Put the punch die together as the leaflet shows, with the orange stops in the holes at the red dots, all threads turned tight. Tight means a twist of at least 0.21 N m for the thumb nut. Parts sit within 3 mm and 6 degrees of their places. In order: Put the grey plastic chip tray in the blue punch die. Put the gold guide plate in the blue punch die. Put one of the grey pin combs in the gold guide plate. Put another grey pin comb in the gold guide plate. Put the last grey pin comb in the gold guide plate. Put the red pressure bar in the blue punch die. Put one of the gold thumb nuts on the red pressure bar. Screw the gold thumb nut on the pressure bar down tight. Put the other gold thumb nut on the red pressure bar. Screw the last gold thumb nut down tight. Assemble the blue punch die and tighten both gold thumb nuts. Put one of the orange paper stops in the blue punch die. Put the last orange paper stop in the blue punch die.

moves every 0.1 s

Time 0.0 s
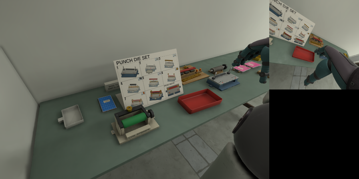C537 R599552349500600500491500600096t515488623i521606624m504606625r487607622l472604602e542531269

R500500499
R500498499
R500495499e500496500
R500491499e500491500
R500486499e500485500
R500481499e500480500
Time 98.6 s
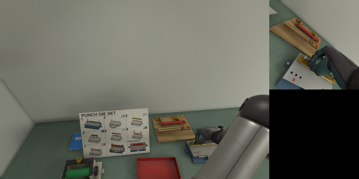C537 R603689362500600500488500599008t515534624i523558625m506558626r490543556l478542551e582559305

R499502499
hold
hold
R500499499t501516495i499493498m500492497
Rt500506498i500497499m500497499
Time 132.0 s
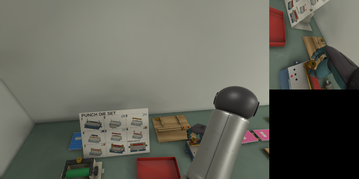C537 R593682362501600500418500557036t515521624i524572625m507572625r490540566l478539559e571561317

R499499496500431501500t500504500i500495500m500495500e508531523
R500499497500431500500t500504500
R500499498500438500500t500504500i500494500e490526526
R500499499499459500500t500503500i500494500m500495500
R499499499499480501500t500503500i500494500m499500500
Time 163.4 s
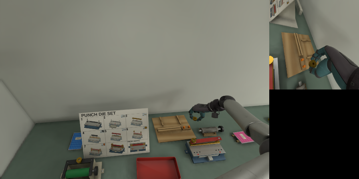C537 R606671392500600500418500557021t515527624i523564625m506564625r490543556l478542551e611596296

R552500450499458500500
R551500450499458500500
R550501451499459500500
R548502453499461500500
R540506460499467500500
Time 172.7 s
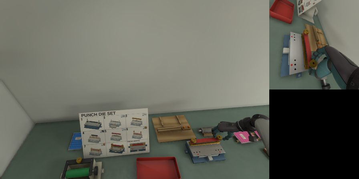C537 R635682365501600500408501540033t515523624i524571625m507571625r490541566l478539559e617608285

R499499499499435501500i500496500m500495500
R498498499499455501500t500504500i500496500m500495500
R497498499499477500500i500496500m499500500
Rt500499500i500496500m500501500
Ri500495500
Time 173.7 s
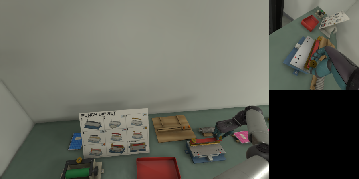C537 R635682365501600499400501504022t514528624i524565625m506565625r490540563l479539556e613612297

R499498499501568500500t502513497i499493498m500493497l500500498
R499498500501570500500t503515496i498492498m499491497r500500497l500500498
R498498500501570500500t503517495i498491497m499491496r500500497l500500498e504461435
R498498500502570500500t503518494m499491496l500501498
R498498500502568500500t503518495r500501497l500501498
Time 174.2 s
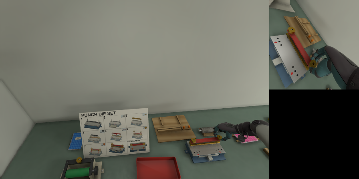C537 R634682366500600498453502588021t514528624i524564625m506564625r490540559l479540553e618596269

R498499500502564500500m500492497l500501498
R497500500501560500500
R498499499501554500500
R498499499500547499500i499492498r499501499l500501499
R498499499500542499500
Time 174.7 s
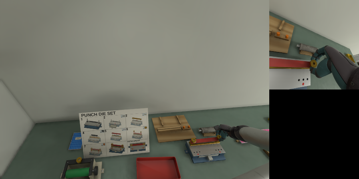C537 R634682365499600499539501592021t512529624i524564625m505565625r490541557l478541551e601566284

R498499499500539499500
R499500499500538499500
R499500499499538499500t506516495i498490497m500489496r500501499
R499500500499538499500
R498500500499540500500e415525571
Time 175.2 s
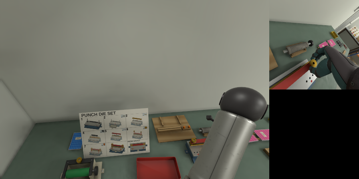C537 R635682365499600500584500555020t514529624i525565625m506565625r490542556l478542551e570560317

R498500500499546500500e412540568
R498499500499551499500
R498499501498558499500
R498499501498563499500
R497499501499567499500t501517495m500492497
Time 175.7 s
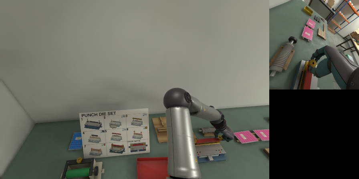C537 R636682364499600501597501477021t516529624i524565625m506563625r490543556l478542551e538583341

R497499501499566499500t501515496i498491498m500493498
R497499500499548499500t501506499i499496499m500497499
R498499500499522500500t501499500i500501500m500500499
R498499499500488501500t502497500i500503500m500502499
R498499500500459501500t501495500i500504500m500504500
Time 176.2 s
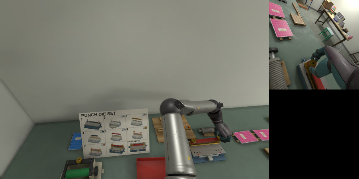C537 R635682365500600500570500429024t515527624i525567625m505566625r490543556l478542551e538598346

R498499499500441500500t501494500i499505500m500506500r500499504l500499503
R499500499500434500500t499496500i499504500m501506500
R500500498500436499500i499502500r500498507l501498506
R500499498500442499500m501501500r500499504l501499503
R499498499501447499500
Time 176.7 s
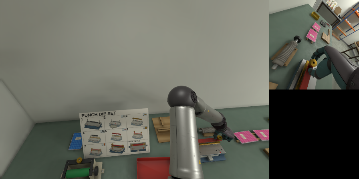C537 R635683365499600499599501512035t515522624i524572625m506573625r490541562l478540556e545573336

R499498500501453500500r500500502l501499503
R500497500501457500500r500500502
R500497500501460500500t499499501r500500502
R500497500502461500500r500500502l500500502
R500497500502462500500
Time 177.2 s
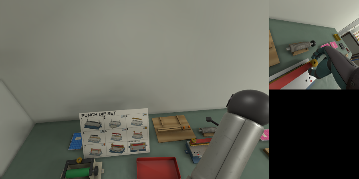C537 R634683365499600498571502571036t515521625i524572625m507572625r490541565l479539559e580559307

R501496500502462500500
R502496500501462500500
R502496500501456500500e565551420
R502496499502450500500e559567426
R503496498502443501500
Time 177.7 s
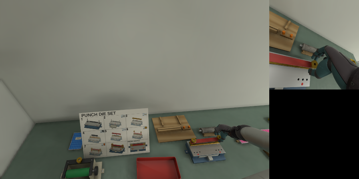C537 R633683366500600498514502599036t515521625i524572625m507572625r490541566l479539560e609575275

R503496497502438501500
R503497497501434501500
R501499497501432501500
R500500498500432501500
R499501498500432501500
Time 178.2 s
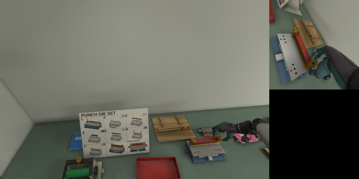C537 R635682366501600500425501566036t515521625i524572625m507572625r490541566l479539560e619604275

R499500499499432501500t500507499i500495500m500496500
R498500498499431501500
R498499498499444501500t500506500i500495500m500496500
R497498498499466501500t500504500i500495500m500496500
Rt500498500i500495500m500496500
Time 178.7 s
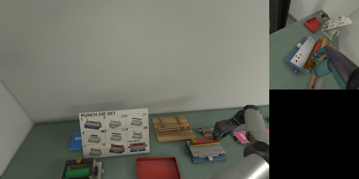C537 R635682365500600501401500484026t515526625i524567626m507567625r490541566l479539560e610614303

Ri500500499m500496501
R499499499i500501500m500498501
Rt501510498i500497499m500499499l500500499
Rt501515497i499493499m499496497r500500497l501500497
Rt501516496i499492498m499494497
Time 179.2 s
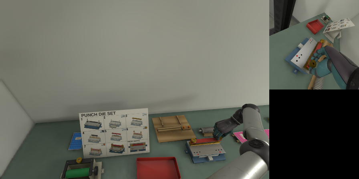C537 R635682365500600500402500480023t515527624i524564625m506566625r490541565l479539559e609614305

Rr500500497
R499499499500504500500i499493498r500500497l501500497
R499499499500523500500e514497473
R499499499500545500500t501515496i499493498r500500497
R499499499500561500500t502516496i499492498m500493497r500501497l500500498
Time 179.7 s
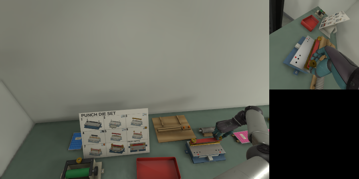C537 R635682365500600499400500504021t514528624i524564625m506565625r490540561l480539555e614613297

R499499499501568500500t503517495i498491497m500492497l500500498
R499499500501570500500t504519494i498490497m500490496r500501497l500501498
R498499500501570500500m500491497
R498499500501569500500r500501498l500501499e495452453
R498499500501568500500
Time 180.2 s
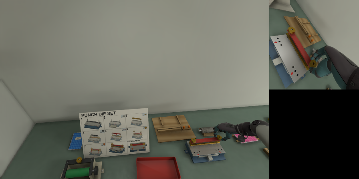C537 R634682366500600498453502588021t513528624i524563625m506565625r490541557l479540552e618597269

R498499500501564500500
R497500500501560499500t506519494r499501499l500501499
R498500500501554499500
R498500499501547499500
R499500499500542499500t509519494l500501500
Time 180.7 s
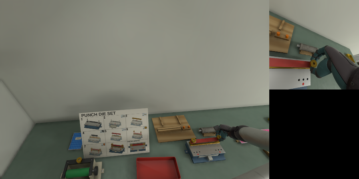C537 R634682365499600500539501592020t511529623i524563625m506566625r490543556l478541551e601566284

R499500499500539499500
R499500500499538499500
R498500500499538499500t508518495i497489496
R498500500499538499500
R498500500499541500500
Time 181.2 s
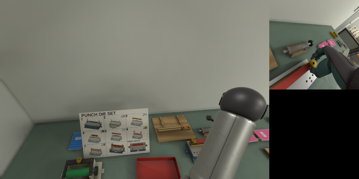C537 R635682365499600500584500555020t515530624i524565625m506566625r489543556l478542551e570560317

R498500500499547500500e411542568
R498500501499553500500t503517495i498486496
R498499501498559499500
R498499502498564499500e450574542
R497499502498567499500
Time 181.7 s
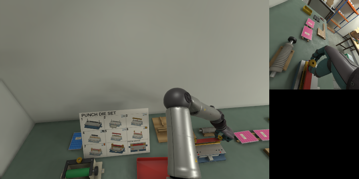C537 R636682364499600501597501476020t516529624i525564625m506564625r489543556l478542551e538583341

R497500501498566499500t502515496i497491497m500494498
R497500501499546499500t501506499i499497499m500498499
R497500500499519500500t501499500i500501500m500501500
R498499500500484501500t502497500i501503500m500502500
R498500499500456501500t502495500i500504500m500504500
